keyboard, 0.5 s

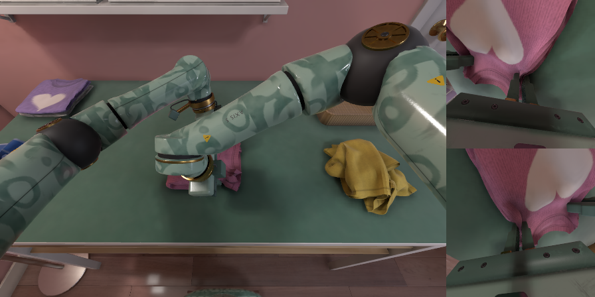R -17 436 239, 26 93 27, 0 -28 96, 7. L -19 436 366, 26 93 -25, 0 26 97, 7. Base. Head 0 52. Camera 456, 0 78 62, 100 0 0

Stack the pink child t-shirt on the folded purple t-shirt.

R> f1 w2 i1 x1 L> f1 s2 k1 x1
